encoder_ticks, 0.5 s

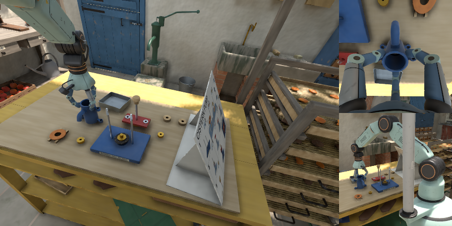R joints -20 45 81 -2 50 -38, 551 207 112, 0 0 -100, 50 87 -1, 51, tips 0 -34 146, 28 16 146, -29 17 146. Torso joints 314. Base. Camera 85 -206 547, 77 10 -63, 21 -97 11
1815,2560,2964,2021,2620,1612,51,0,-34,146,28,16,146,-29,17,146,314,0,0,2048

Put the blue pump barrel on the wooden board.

1816,2567,2966,2021,2611,1611,59,0,-39,146,32,19,146,-33,19,146,314,0,0,2048
